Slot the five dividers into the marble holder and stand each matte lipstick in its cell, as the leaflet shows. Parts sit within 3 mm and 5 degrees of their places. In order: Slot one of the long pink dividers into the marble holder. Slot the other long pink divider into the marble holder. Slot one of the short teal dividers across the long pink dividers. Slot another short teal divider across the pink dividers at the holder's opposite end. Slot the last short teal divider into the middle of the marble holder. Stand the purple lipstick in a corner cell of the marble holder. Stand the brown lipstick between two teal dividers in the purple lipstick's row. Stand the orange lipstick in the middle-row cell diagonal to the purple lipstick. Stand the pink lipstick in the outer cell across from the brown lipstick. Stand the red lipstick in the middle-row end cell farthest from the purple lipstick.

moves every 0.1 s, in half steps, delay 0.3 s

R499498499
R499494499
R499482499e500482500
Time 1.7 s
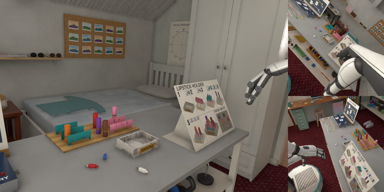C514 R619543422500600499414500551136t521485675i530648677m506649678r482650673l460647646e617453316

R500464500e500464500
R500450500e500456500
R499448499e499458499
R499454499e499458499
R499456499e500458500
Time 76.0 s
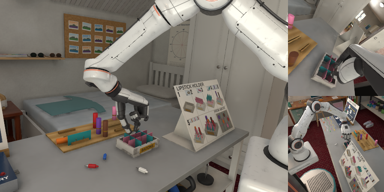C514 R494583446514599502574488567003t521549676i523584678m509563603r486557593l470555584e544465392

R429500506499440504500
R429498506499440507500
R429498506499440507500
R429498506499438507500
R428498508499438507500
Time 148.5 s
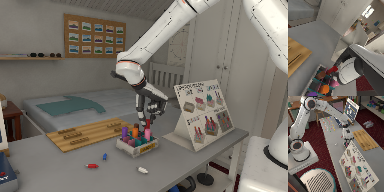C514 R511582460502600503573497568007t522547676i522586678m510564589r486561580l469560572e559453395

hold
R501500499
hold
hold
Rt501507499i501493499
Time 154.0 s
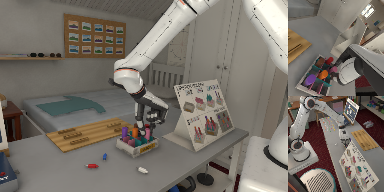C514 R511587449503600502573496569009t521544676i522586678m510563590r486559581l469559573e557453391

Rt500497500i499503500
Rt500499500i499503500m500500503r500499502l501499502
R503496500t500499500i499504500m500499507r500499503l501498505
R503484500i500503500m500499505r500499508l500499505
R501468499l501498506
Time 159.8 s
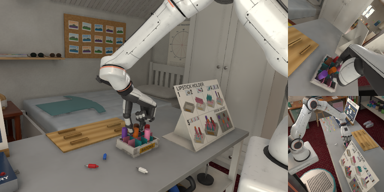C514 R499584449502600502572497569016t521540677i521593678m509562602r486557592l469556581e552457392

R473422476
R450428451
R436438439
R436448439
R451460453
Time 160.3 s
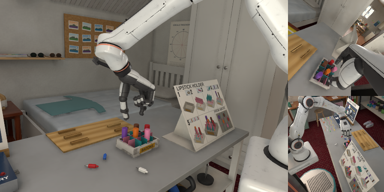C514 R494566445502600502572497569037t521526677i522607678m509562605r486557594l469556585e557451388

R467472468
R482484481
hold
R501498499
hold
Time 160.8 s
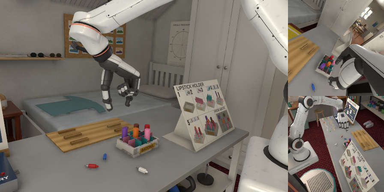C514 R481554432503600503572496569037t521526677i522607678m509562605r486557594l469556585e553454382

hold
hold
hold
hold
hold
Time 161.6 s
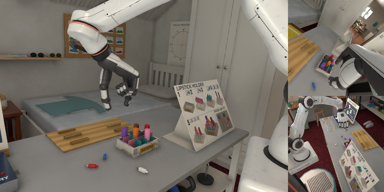C514 R480554431502600502572497569037t521526677i522607678m509562605r486557594l469556585e552454382

done
